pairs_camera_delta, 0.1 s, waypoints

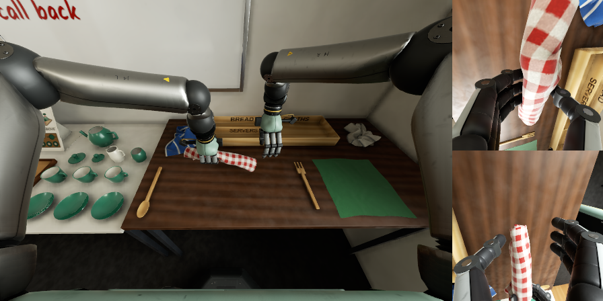R 162 -14 617, 0 82 57, 15 56 -81, 71, tips 0 -44 145, 23 45 147, 0 44 146, -23 44 147. L -61 25 623, 4 48 88, 6 -88 48, 36, tips 0 43 145, 23 -12 147, 0 -11 147, -23 -9 146. Base. Head 0 46. Camera 614, 0 -69 -72

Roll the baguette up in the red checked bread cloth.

R: position x=-9 y=-5 z=-6 rotation rx=-0.4 ry=+0.4 rz=+0.3 grip=-1 thumb thumb_x=+0 thumb_y=+0 thumb_z=+0 index index_x=+0 index_y=-1 index_z=+0 middle middle_x=+0 middle_y=-1 middle_z=+0 ring ring_x=+0 ring_y=-1 ring_z=+0 | L: position x=-1 y=-2 z=-5 rotation rx=+5.7 ry=+0.7 rz=-0.7 grip=-14 thumb thumb_x=+0 thumb_y=-18 thumb_z=-2 index index_x=+0 index_y=+7 index_z=-3 middle middle_x=+0 middle_y=+9 middle_z=-3 ring ring_x=+0 ring_y=+4 ring_z=-2 | base forward=+0 left=+0 turn_left=+0.0 | head pan=+0.2 tilt=-0.2
